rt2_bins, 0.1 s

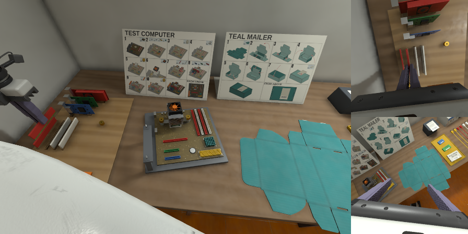R 369 -219 389, 42 3 -91, -34 -92 -19, 128. L 258 618 103, 1 0 -100, 36 -93 0, 5. Base. Camera 140 31 529, 59 26 -77, 40 -92 0

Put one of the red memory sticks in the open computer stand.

0 128 128 128 128 128 128 0 131 122 141 128 129 129 255 128 128 128
